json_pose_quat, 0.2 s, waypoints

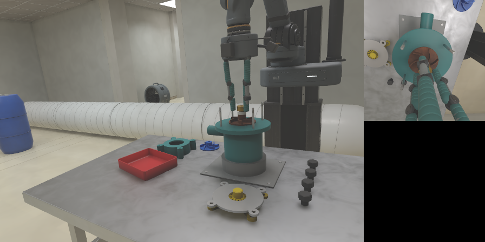R 520 -48 965, -1 0 -100, -65 -76 0, 35. Camera 1204 192 1104, -81 -54 -23, -54 84 -9
{"arm": {"position": [0.520, -0.048, 0.965], "rotation": [0.001, 0.938, -0.347, -0.005], "gripper": 0.035}}

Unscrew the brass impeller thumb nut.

{"arm": {"rotation": [0.000, 0.818, -0.575, -0.005]}}
